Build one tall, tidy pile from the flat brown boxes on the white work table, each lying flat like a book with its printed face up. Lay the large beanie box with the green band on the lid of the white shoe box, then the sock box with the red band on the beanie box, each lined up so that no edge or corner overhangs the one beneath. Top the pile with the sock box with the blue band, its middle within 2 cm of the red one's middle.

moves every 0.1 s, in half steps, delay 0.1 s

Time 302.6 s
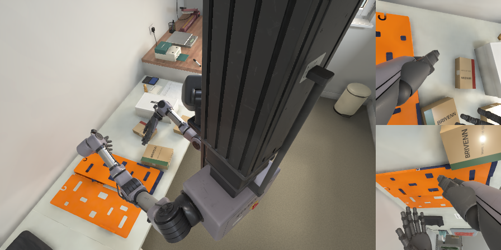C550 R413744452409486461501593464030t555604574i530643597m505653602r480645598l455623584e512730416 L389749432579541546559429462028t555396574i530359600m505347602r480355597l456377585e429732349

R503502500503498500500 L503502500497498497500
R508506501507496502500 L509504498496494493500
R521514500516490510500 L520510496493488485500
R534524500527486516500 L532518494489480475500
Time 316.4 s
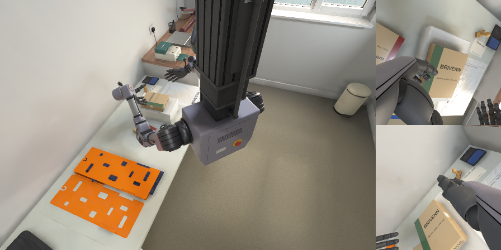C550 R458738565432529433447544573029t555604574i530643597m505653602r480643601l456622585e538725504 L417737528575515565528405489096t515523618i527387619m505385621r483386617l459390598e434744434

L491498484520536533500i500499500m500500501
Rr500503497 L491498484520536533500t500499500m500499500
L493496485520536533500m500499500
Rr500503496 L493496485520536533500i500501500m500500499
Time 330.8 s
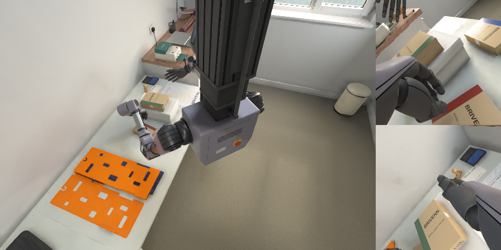C550 R458738565432529433447544573029t555604574i530643597m505653602r480645597l456622585e538725504 L410778500499600500447499415006t515462624i522435626m505447625r489446622l470446609e439756420

Lt500512500i500495500m500487500r499489500l497487500
Lt500512500i501491500m500491500r499489499l498490500
Lt500511500i501490500m500488500r499492500l498488500
Lt500511500i501489500m500487500r499489500l498489500
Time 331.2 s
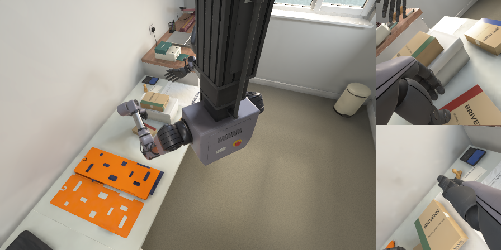C550 R458738565432529433447544573029t555604574i530643597m505653602r480645597l456622585e538725504 L410778500499600500447499415029t515476624i523430626m505433625r487431622l467431610e439756420

Lt500511500i501489500m500486500r499487500l498490500
Lt500512500i501489500m500488500r499487500l498488500
Lt500512500i501489500m500489500r499488500l498490500
Lt500511500i501489500m500489500r499489500l498492499
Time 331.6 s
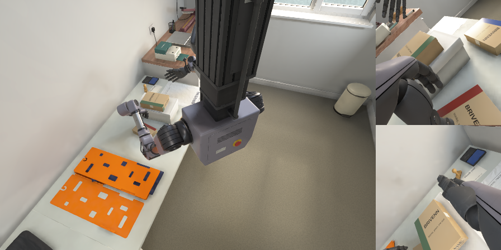C550 R458738565432529433447544573029t555604574i530643597m505653602r480645597l456622585e538725504 L410778500499600500447499415059t515490624i524416626m505416625r486417622l464415610e439756420

Lt500511500i501490500m500489500r499488500l498492497
L499500498t500499500i500501500m500501500r500500499l500499500
L496504495t500499500i500501500m500501500r500501500l500499499
L493514492t500502500i500498500m500498500r500498500l499496498
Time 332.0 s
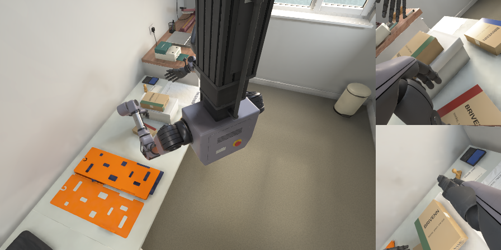C550 R458738565432529433447544573029t555604574i530643597m505653602r480645597l456622585e538725504 L410778500499600500447499415074t515498624i525409626m505409625r485408622l463410609e439756420

L492528491t500508500i501492500m500492500r499492500l498493497
L493544492t500510500i501492500m500489500r499490500l498491497
L496560495t500510499i501491499m500489500r499492500l498492496
L499570498t500510497i501490497m500489499r499490498l498492496
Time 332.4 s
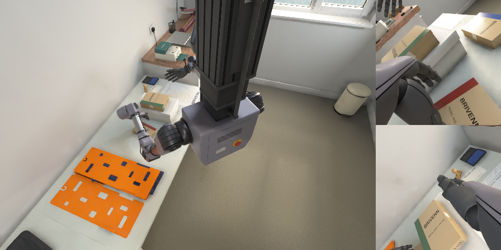C550 R458738565432529433447544573029t555604574i530643597m505653602r480645597l456622585e538725504 L409786498500600500447499415092t515507624i525400626m505399625r484399622l461401605e439757417

L500570500t500511495i501489495m500490496r499489496
L502566499t500509496m500493497
L500554500t500505497m500496497
L500540500m500498499l499496497
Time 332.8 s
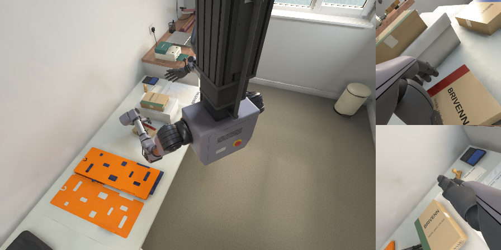C550 R458738565432529433447544573029t555604574i530643597m505653602r480645597l456622585e538725504 L409801498500600499447499415096t515519620i527388621m505388622r483388618l460397602e441759416

L500520500
L500510500
hold
Ll499496497
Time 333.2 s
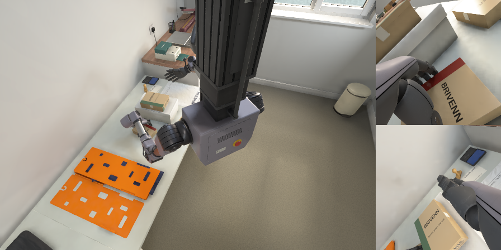C550 R458738565432529433447544573029t555604574i530643597m505653602r480645597l456622585e538725504 L409805498500600500447499415096t515519619i527388621m505387621r483387618l460396602e442759416

L500500500
hold
Lt500498502i500504502m500503502r500502502l501504503
Lt500495503i499506503m500505503r500504503l501506504
Lt500494503i499506503m500505503r501505503
Lt500494502i499505502m500505502r501507502
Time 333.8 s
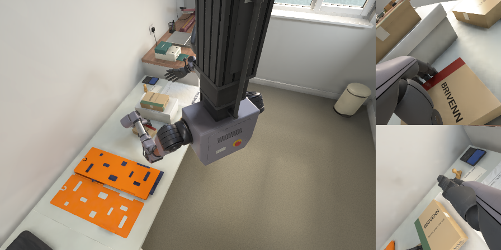C550 R458738565432529433447544573029t555604574i530643597m505653602r480645597l456622585e538725504 L409805498499600500447499415096t515517621i526392623m505390624r484390620l461400604e442759416

Lt500494502i500499500m500505501r501507501l501503501
Lt500497501i500499499m500505500l501504502
Lt500502499m500504500r500501500l501505502
Lt500499500i500502501m500501500r500501500l499496498
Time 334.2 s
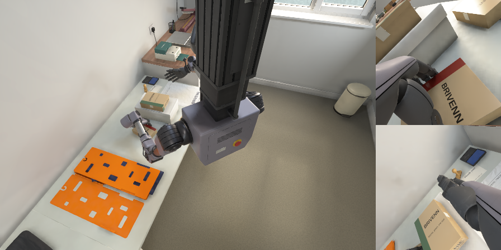C550 R458738565432529433447544573029t555604574i530643597m505653602r480645597l456622585e538725504 L409805498500600500447500415096t515513622i526392623m505396625r484396621l462406607e442759416

Lt500489503i500506503m500503501r500502501
Lt500479504i499511503m500505501r500504501l499495498
Lt500476504i499513503m500506501
Lm500506501
